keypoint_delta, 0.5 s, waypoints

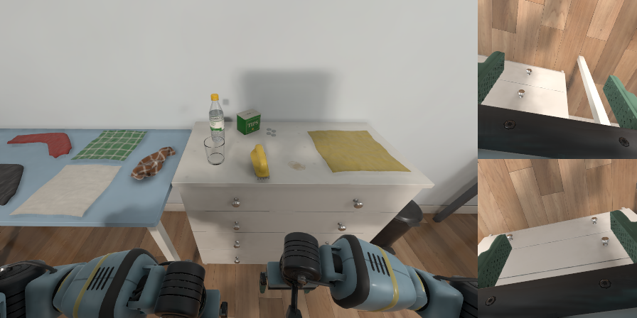R 125 590 151, 0 100 0, -100 0 0, 110. L -96 574 91, 0 100 0, -100 0 0, 110. Base. Head 0 40. Camera 1336, 0 64 77, 100 0 0

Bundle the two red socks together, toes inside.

R500500500 L500500500 B500535500
